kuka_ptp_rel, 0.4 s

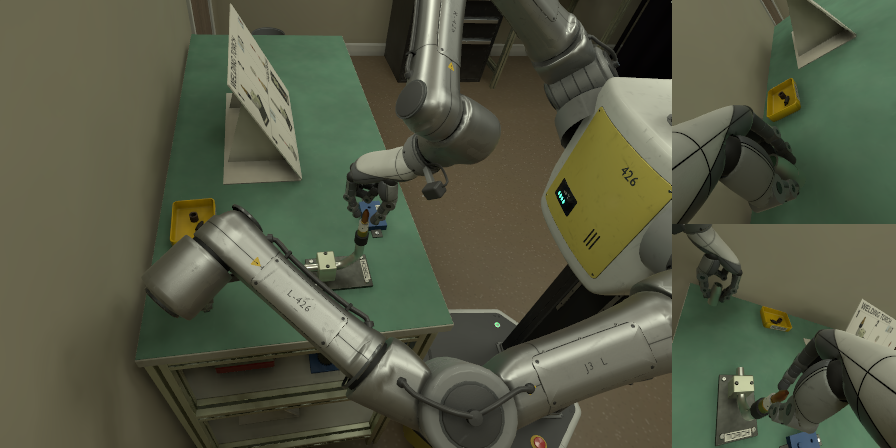R joints 127 35 -106 107 -89 77 -58, 521 -1 176, 0 0 -100, 88 -47 0, 7, tips 16 34 135, 17 68 136, 7 47 80, -11 43 71. L joints 70 32 -42 66 82 -73 -27, 799 104 77, 0 0 -100, -42 91 0, 17, tips 16 -32 134, 26 -65 135, 7 -66 135, -11 -47 60. Torso joints 653. Base. Camera 638 488 688, -9 -67 -74, -100 5 8

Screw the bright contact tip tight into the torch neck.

R: PTP_REL {A1 -2.90, A2 8.58, A3 1.94, A4 6.08, A5 -9.08, A6 -14.04, A7 -23.06}
R: GRIP(0.0)
R: SET_thumb({thumb_x 0.4, thumb_y 3.7, thumb_z 1.0})
R: SET_index({index_x 1.0, index_y -9.4, index_z 0.3})
L: PTP_REL {A1 0.01, A2 0.07, A3 0.05, A4 0.01, A5 0.07, A6 -0.04, A7 -0.04}
L: GRIP(1.7)
